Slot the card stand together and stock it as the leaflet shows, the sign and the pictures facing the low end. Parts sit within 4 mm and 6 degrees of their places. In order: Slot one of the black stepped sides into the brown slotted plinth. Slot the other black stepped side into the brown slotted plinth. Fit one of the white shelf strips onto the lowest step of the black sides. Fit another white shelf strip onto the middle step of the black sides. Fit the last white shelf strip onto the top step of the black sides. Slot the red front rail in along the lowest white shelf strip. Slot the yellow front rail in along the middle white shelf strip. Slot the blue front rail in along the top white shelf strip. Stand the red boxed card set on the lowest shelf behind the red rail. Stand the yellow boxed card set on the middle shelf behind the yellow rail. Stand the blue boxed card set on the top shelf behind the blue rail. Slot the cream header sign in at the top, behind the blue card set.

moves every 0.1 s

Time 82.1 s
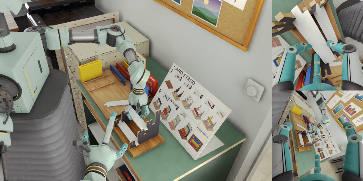C540 R479665386511511599596474492142t500418647i571541647m429541647e408687322 L504725467496600496414494450039t500536647i518485644m481486644e475648530

L499508501
L499512501
L499515501
L499517501t500481494m497511499
L498516501
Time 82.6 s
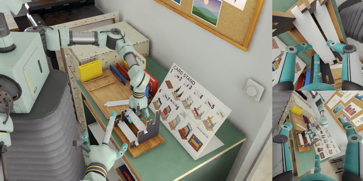C540 R479665386511511599596474492142t500418647i571541647m429541647e408687322 L505731467496600496414494450039t500536647i518485644m481486644e475652529

L498514501
L499508501
L499505501
hold
hold
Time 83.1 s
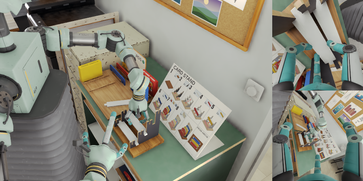C540 R479665386511511599596474492142t500418647i571541647m429541647e408687322 L504735467496600496414494450039t500536647i518485644m481486644e475655529

hold
Lt500490497i499504499m500504499
Lt500501500i499500500m501500500
Lt500501500i501499500m498499500
Lt500502500i503499500m497499500
Lt500503500i505499500m495499500
Lt500507500i513495502m487495502
Lt500507500i514495502m486495502
